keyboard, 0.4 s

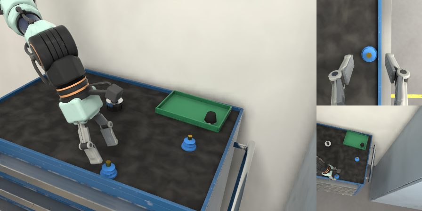R -92 434 536, 41 90 -16, -37 0 -93, 56. Base. Camera 502, 3 51 86, 100 -6 0

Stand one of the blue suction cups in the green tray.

> d8 f31 s3
